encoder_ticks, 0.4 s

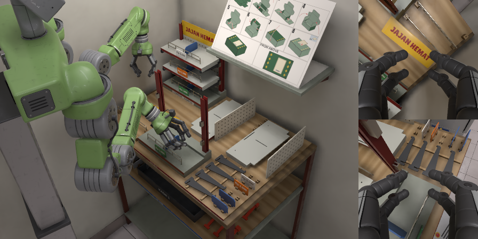R joints -53 -20 65 53 87 130 -43, 442 -14 1003, 48 -53 -70, -76 -64 -4, 33, tips 18 -25 146, 18 24 146, -18 25 146, -18 -25 146. L joints 28 5 82 20 117 158 51, 485 394 1089, -10 -14 -98, -83 56 0, 34, tips 19 25 147, 18 -24 147, -18 -24 147, -18 25 147. Torso joints 834. Base. Camera -83 -1019 2062, 35 68 -64, 86 -50 -6
1450,1823,2790,2656,3038,3528,1558,33,18,-25,146,18,24,146,-18,25,146,-18,-25,146,2370,2107,2984,2276,3374,3842,2631,34,19,25,147,18,-24,147,-18,-24,147,-18,25,147,834,0,0,2048

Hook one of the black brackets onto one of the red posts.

1737,1758,2777,2775,3310,3515,1516,34,18,-25,146,18,25,146,-18,25,147,-18,-25,146,2371,2106,2985,2276,3374,3842,2630,33,19,25,147,18,-25,147,-18,-25,147,-18,25,147,834,0,0,2048
